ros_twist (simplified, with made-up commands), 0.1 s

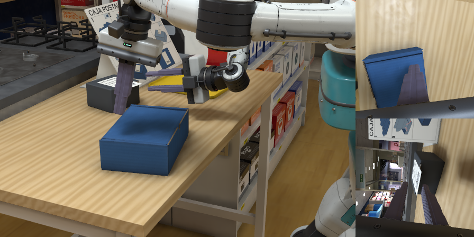R 592 -182 98, 95 -26 -17, -15 8 -98, 30. L 573 170 144, 21 0 -98, 98 0 21, 0. Base. Camera 226 1190 533, 19 -91 -36, -98 -21 -1

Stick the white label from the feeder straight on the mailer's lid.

right_twist: {linear: {x: 0.124, y: -0.035, z: -0.054}, angular: {x: -0.11, y: -0.25, z: -0.01}}
right_gripper: {position: 0.030}
left_twist: {linear: {x: 0.000, y: 0.000, z: 0.000}, angular: {x: 0.00, y: 0.00, z: 0.00}}
left_gripper: {position: 0.000}
cmd_vel: {linear: {x: 0.000, y: 0.000}, angular: {z: 0.00}}
